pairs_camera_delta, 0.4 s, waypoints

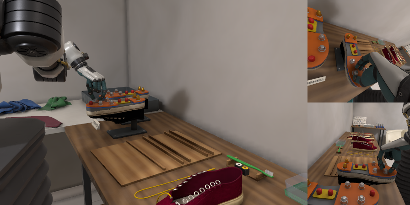R -250 -25 1119, 1 97 24, 97 5 -23, 21, tips 16 29 124, 23 65 125, 6 65 125, -10 40 66, -21 39 59. Base. Camera 418, -1 -97 -24

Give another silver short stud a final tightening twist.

position x=+0 y=-16 z=-4 rotation rx=+0.4 ry=-5.1 rz=-1.0 grip=+1 thumb thumb_x=+0 thumb_y=+0 thumb_z=+0 index index_x=+0 index_y=+0 index_z=+0 middle middle_x=+0 middle_y=+0 middle_z=+0 ring ring_x=+0 ring_y=+0 ring_z=+0 little little_x=+0 little_y=+0 little_z=+0 | base forward=+0 left=+0 turn_left=+0.0
